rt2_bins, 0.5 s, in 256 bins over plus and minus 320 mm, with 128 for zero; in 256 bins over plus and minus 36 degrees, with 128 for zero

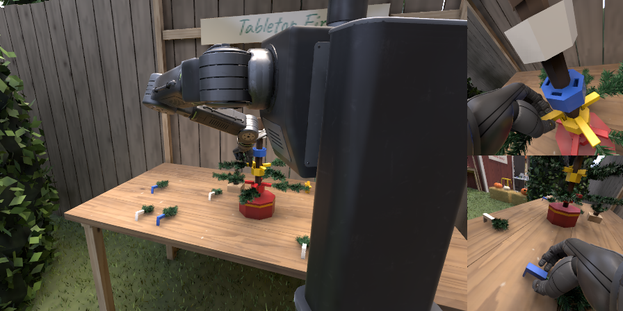R 401 -269 30, -45 24 -86, 47 88 0, 23, tips 13 21 104, 20 57 105, 5 56 105, -8 34 55, -18 33 50. L 527 59 220, 10 -26 -96, -96 -28 -3, 7, tips 12 -29 104, 19 -48 105, 5 -49 105, -9 -35 47, -18 -35 43. Base. Camera -407 276 541, 94 -16 -29, -16 -99 0

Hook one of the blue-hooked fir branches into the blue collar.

0 128 128 128 128 128 128 228 128 130 128 128 126 128 128 125 128 128 128 128 128 128 128 128 128 125 128 128 128 255 128 128 128 128 128 128 128 128 128 128 128 128 128 128 128 128 128 128
